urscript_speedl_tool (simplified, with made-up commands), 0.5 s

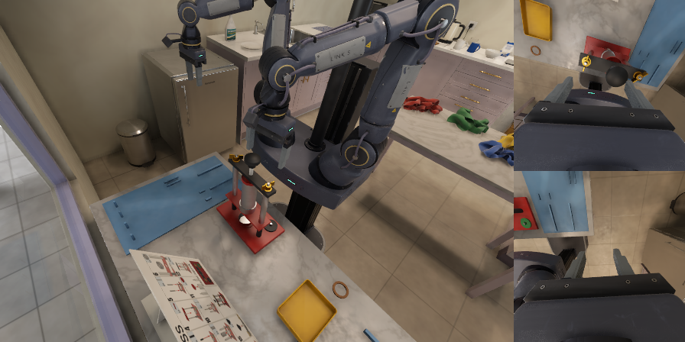R -208 398 901, 0 100 0, -68 0 73, 52. L 60 394 473, 0 100 0, -77 0 63, 98. Base. Camera 762, 7 70 72, 100 -9 0

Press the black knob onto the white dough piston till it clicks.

right: speedl(in_tool([-0.001, -0.002, -0.001, 0.00, 0.00, 0.00]), a=5)
right: rq_move(135)
left: speedl(in_tool([-0.018, -0.135, -0.052, 0.00, 0.00, 0.00]), a=5)
left: rq_move(23)
set_base([0.000, 0.000, 0.000])
